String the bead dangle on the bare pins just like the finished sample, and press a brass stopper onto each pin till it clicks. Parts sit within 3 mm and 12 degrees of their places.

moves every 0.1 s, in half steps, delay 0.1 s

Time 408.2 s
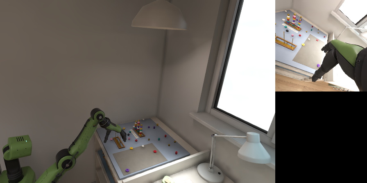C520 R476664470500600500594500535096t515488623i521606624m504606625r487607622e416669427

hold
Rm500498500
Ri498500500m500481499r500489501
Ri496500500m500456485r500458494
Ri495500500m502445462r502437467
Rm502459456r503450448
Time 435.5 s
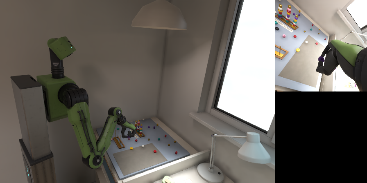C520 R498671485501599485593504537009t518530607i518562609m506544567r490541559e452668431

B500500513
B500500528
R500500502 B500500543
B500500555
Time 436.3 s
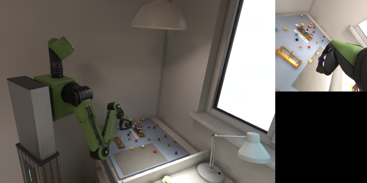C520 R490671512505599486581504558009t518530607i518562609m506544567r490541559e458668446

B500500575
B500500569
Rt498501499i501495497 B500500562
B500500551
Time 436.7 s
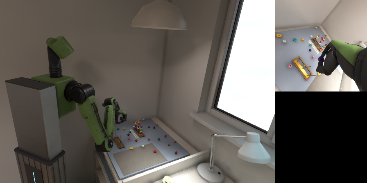C520 R479671533507599487567504574009t518530607i518562609m506544567r490541559e461668462

B500500538
R501498498 B500500523
B500500510
R501500498500502500500
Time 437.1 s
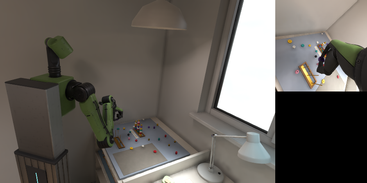C520 R472671542509599488559504580009t517529606i518562608m506544567r490541559e461668471

hold
hold
hold
R502504504497494497500
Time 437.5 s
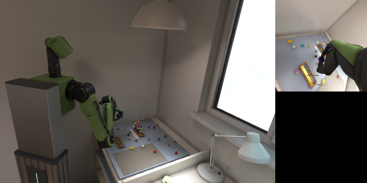C520 R472671542509599488560504580009t517529606i518562608m506544567r490541559e461668472

R503508505494490498500
R503514500496502502500
R504522493502518507500
R503534487510518506500
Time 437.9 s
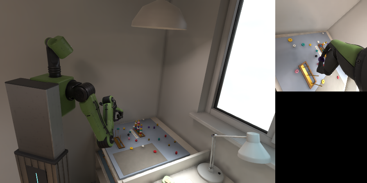C520 R472673542508599486560507580009t517529606i518562608m506544567r490541559e461668472

R505542486517510502500
R503548481519504503500
R500548479517502505500
R497540482513502503500
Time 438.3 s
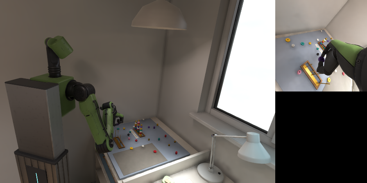C520 R473682539505600496565500576009t517529606i518562608m506544567r490541559e462666458

R498528487509502505500
R498516493
R498510496
R498504499502500501500
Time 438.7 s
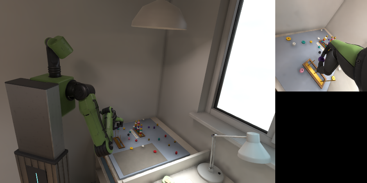C520 R473688537502600501566498575009t517529606i518562608m506544567r490541559e463663448

hold
hold
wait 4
R495506506500494500500
R488512514501488498500
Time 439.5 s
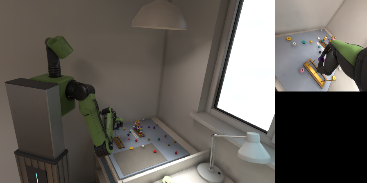C520 R472688537502600502566497575009t517529606i518562608m506544567r490541559e463662447

R487518515501486498500
R491524511501488498500
R495524506500492500500
R499524502500494500500
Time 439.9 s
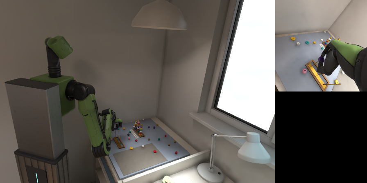C520 R470691540502600503560496580009t517529606i518562608m506544567r490541559e459664447

R500530500500494500500
R500540500500494500500
R500542500500494500500
R498538499500494500500
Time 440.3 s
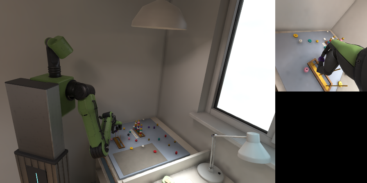C520 R470698540502600503556496583009t517529606i518562608m506544567r490541559e457664445

R498524499t501501499
hold
hold
hold
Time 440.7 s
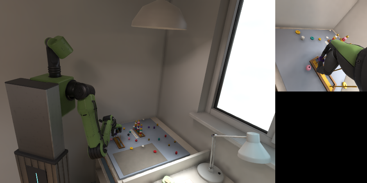C520 R470703540502600503554497584009t518529606i518562608m506544567r490541559e455664444

Ri500498499
R500498500t499500500i500500501
R500496500t500498500i500501500
R500492500t500497500i500503499
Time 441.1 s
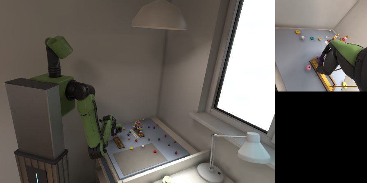C520 R470703540502600503554497584010t517529606i518563609m506544567r490541559e455664444

R499476502500504500500t500496500i500504499
R500458503500506500500t499495500i499506500m500500502r500500502
R503440503501508498500t499498500i499504500m500500505r500499504
R509432508504510498500m500500506r500499505
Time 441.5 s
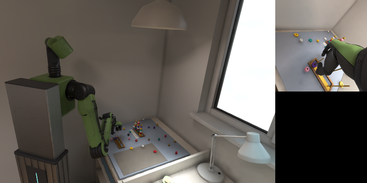C520 R470697540503600503556496583017t517524606i517568608m506544568r490541560e456664445

R530446532508514497500t500501500r500499504
R553470557513518498500m500500503
R568496571511522502500
R573514572510524504500r500500501
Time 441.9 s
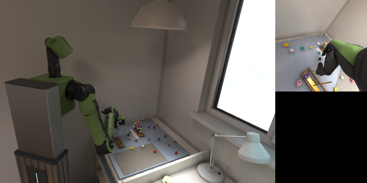C520 R478688548505599509565490575017t517524606i517569608m506543573r490540565e463664453

R572530566509526508500
R568544559508526509500
R557562547504524511500
R545572537499520513500
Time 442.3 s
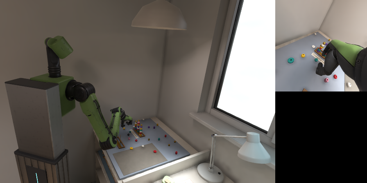C520 R492695562501599514578491562017t517524606i517570608m506543574r490540566e466665466

R527564521499514510500
R512544508499508507500
R504524498
R501512498
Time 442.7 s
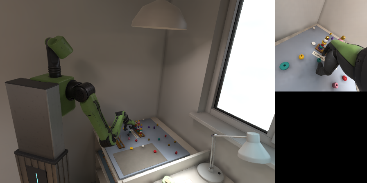C520 R496707566495599513584497555017t517524606i517570608m506543574r490540566e465667473

hold
R500502500
hold
hold
R500500500
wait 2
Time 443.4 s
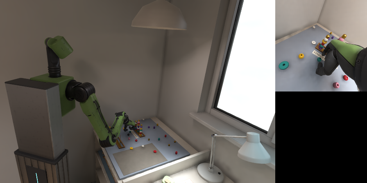C520 R496708566495599513584497555017t517524606i517570608m506543574r490540566e464667473

R505506504t500502499i500498499
R510512506500502500500t500503499i500497499m500500497r500501498
R512520511t500501500i500499500m500501500r500501500
R512524511500500500500t500502500i500498500m500500498r500500498
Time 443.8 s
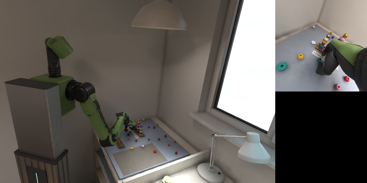C520 R498709567495599513584497554014t517526606i517568607m506544572r490541565e465667473

R508524507500498500500t500500501i500500501m500500502r500500501
R504520501500498500500
R501514498500498500500i500501500
hold
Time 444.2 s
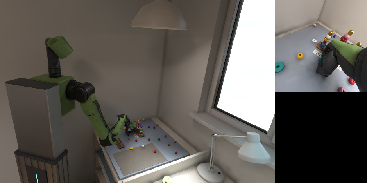C520 R499714568494599513583498555014t517527607i517567608m506543574r490541566e464667475

R500502500
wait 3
Rt501505500i501495500
hold
Ri500495500
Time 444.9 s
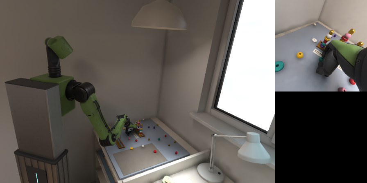C520 R499715568494599513583498555013t517527607i517567608m506544574r490541566e464667475

Ri500495500
Ri500495500
Rt500498500i500499500
Rt500500498i500499498m500500499r500500499
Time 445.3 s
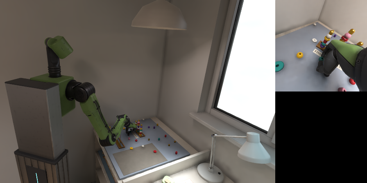C520 R499715568494599513583498555007t518531607i518561608m506544574r490541566e464667475

Rt500501498i500499498m500500497r500500497
R500488500t500503499i501496499
R498468499500504500500m500500497r500500497
R488450487501504498500m500500497r500500497
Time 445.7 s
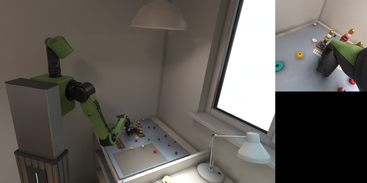C520 R499714568494599513583498555006t518531606i518561607m506544572r490541563e464667475

R468444467501498498500t500503499m500500497
R451442446501494496500m500500497r500501498
R443440437501492496500t500502499i500496498m500500497r500501498
R438440435500490497500
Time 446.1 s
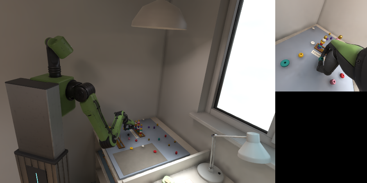C520 R494703562496599514583495556005t518532606i518560608m506544568r490541560e465666468

R435442435500490497500
R435446435500490500500
R433452433499492502500
R442466441499492504500
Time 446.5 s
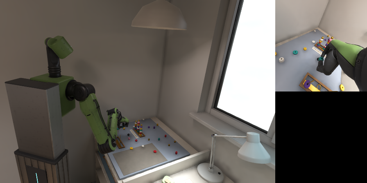C520 R481691548497599514579493561005t518532607i518560608m506544566r490542559e466663453

R458486457499496504500
R474502475496498505500
R487510491496500505500
R494510498
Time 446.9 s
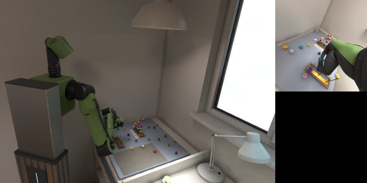C520 R472686538494599513577496564005t518532607i518560608m506544566r490542559e465661445

hold
hold
hold
hold
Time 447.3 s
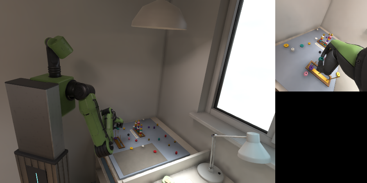C520 R472687538493599512577497564005t518532607i518560608m506544566r490542559e464661445

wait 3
R493510508503498503500
R491520513506494502500
R494524510504494501500
R497524503502494501500
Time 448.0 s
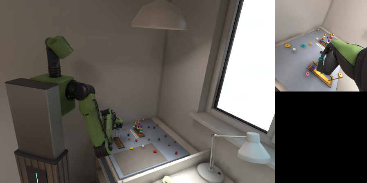C520 R471689539492599514576497565005t518532607i518560608m506544566r490542559e462662444

R499526502500494500500
R500530500500494500500
R500534500500494500500
R500536500500494500500
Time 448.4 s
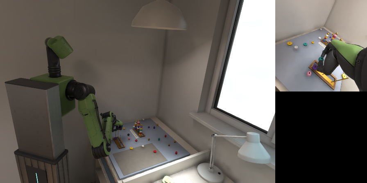C520 R470695540491599514573497568005t518532607i518560608m506544566r490542559e460662443

R500524500
R500510500
hold
hold
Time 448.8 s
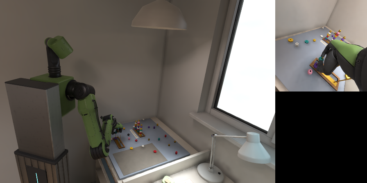C520 R470700540491599514571497570005t518532607i518560608m506544566r490542559e458662442

R498498499t500501499i501497498
Rt500501500i500499500
R500496500t500499500i500501500
R500492500t500497500i500502500
R499474502500504500500t500496500i500503500
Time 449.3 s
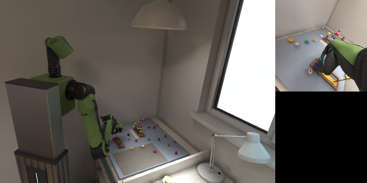C520 R470700540491599514571497570006t518531607i518561608m506544566r490542559e458662441

R502454501501506498500t499495500i499504500
R512430508504504493500t499497500i499505500m500500504r500499503
R525418517505500486500m500500506r500499505
R549434532503502481500m500500506r500499505
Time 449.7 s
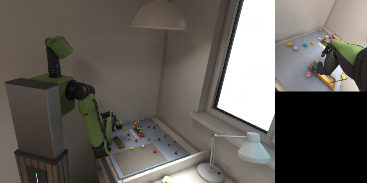C520 R471691540493599516573494568014t517526607i517566608m506544567r490541559e462661443

R575458545500508482500m500500504r500499504
R593482552499512483500
R601494552496516486500
R602500547496518489500m500500501
